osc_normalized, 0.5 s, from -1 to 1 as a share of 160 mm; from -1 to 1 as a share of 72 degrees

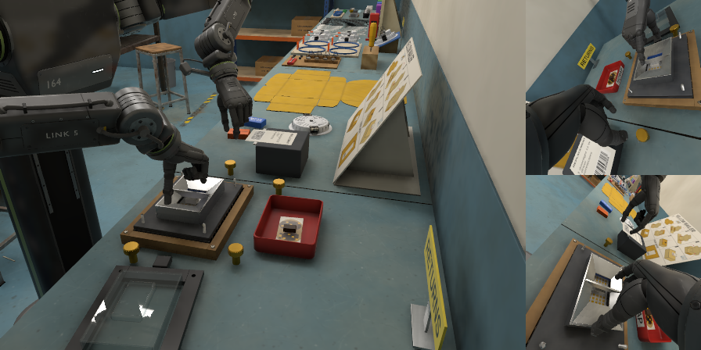R 469 -76 79, 1 -1 -100, 11 99 -1, 57, tips 12 -8 104, 13 87 104, 6 37 59, -8 34 52, -18 34 47. L 438 132 117, 0 0 -100, -86 51 0, 22, tips 13 -16 105, 13 -63 105, 5 -37 62, -8 -34 56, -18 -33 50. Base. Camera 929 -600 473, -43 77 -47, 87 49 -1

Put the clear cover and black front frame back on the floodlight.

[-0.020, 0.069, 0.073, 0.002, 0.001, -0.529, -0.42, 0.000, 0.000, 0.000, 0.000, 0.000, 0.000, 0.000, -0.005, 0.011, 0.001, -0.001, 0.006, 0.000, 0.000, 0.000, 0.000, 0.000, 0.000, 0.000, 0.000, 0.000, 0.47, 0.000, 0.000, 0.000, 0.000, 0.000, 0.000, 0.000, 0.000, 0.000, 0.000, 0.000, 0.000, 0.000, 0.000, 0.000, 0.000, 0.000, 0.000]
